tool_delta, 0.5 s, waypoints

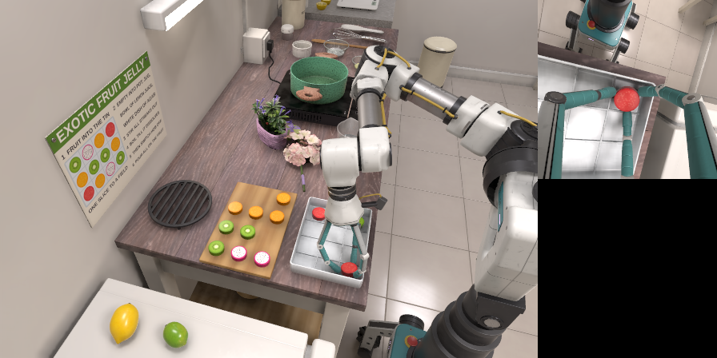R 188 783 509, 16 95 -28, -53 -16 -83, 37, tips 0 -26 199, 21 12 200, -21 12 200. Base. Camera 808, 0 69 72, 100 0 0

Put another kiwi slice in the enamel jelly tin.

R445511431507492485511t500497500i505503500m495503500
